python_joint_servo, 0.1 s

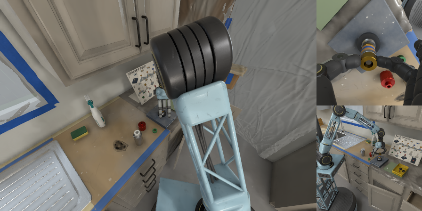R joints -54 28 -36 103 20 56 173, 627 286 1043, -1 0 -100, -95 -30 1, 25, tips 0 -26 157, 30 95 176, 0 22 160, -30 94 176. Torso joints 485. Base. Head 10 44. Camera 21 217 1640, 71 12 -70, 17 -99 0
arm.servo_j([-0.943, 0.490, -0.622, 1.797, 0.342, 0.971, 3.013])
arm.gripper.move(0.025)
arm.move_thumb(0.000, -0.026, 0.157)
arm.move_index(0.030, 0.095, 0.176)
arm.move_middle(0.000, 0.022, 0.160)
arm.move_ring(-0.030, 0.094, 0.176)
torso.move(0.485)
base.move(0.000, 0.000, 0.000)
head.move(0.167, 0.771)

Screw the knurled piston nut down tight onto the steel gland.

arm.servo_j([-0.934, 0.483, -0.611, 1.804, 0.343, 0.957, 2.976])
arm.gripper.move(0.012)
arm.move_thumb(0.000, -0.027, 0.157)
arm.move_middle(0.000, 0.021, 0.160)
base.move(0.000, 0.000, -0.001)
